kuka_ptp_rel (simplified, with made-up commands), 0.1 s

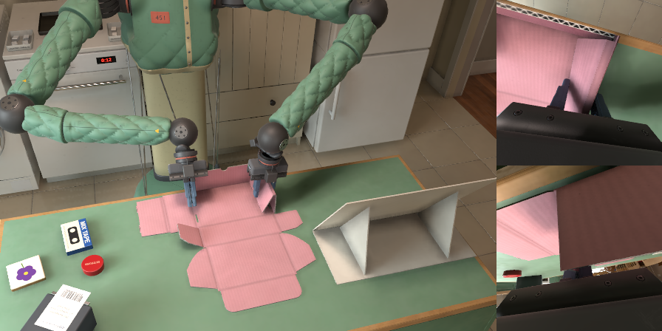R joints 69 33 -86 110 32 -80 80, 807 -19 41, 64 2 -77, -2 100 0, 2. L joints 103 41 -125 101 98 -58 60, 785 202 27, 1 -9 -100, -8 99 -9, 36. Torso joints 720. Base. Camera 1851 -89 1092, -74 17 -66, 20 98 3

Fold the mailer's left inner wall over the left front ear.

R: GRIP(0.2)
L: PTP_REL {A1 -0.15, A2 -0.02, A3 0.03, A4 -0.21, A5 0.15, A6 -0.21, A7 -0.49}
L: GRIP(0.0)
